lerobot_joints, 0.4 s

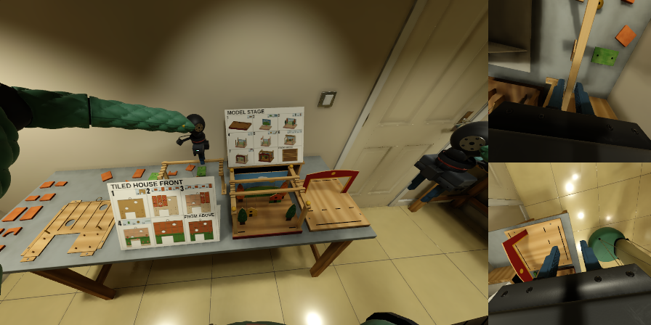R joints 87 107 -87 129 -90 89 112, 435 -621 292, 0 0 -100, -100 0 0, 40. L joints 102 34 -121 96 -81 66 -33, 817 146 173, 0 0 -100, 100 0 0, 21. Torso joints 757. Base. Camera 145 -12 721, 75 -7 -65, -9 -100 0
{"right_j1.pos": 86.9, "right_j2.pos": 106.9, "right_j3.pos": -87.2, "right_j4.pos": 128.9, "right_j5.pos": -89.6, "right_j6.pos": 88.8, "right_j7.pos": 111.9, "right_grip.pos": 36, "left_j1.pos": 102.4, "left_j2.pos": 33.5, "left_j3.pos": -120.5, "left_j4.pos": 95.5, "left_j5.pos": -81.3, "left_j6.pos": 65.7, "left_j7.pos": -32.6, "left_grip.pos": 19, "t1.pos": 757.2, "forward.pos": 0.0, "left.pos": 0.0, "turn_left.pos": 0.0}

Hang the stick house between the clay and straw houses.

{"right_j1.pos": 86.8, "right_j2.pos": 106.9, "right_j3.pos": -87.2, "right_j4.pos": 128.9, "right_j5.pos": -89.6, "right_j6.pos": 88.8, "right_j7.pos": 111.9, "right_grip.pos": 36, "left_j1.pos": 102.6, "left_j2.pos": 33.6, "left_j3.pos": -120.5, "left_j4.pos": 95.7, "left_j5.pos": -81.3, "left_j6.pos": 65.9, "left_j7.pos": -32.5, "left_grip.pos": 0, "t1.pos": 757.3, "forward.pos": 0.0, "left.pos": 0.0, "turn_left.pos": 0.0}
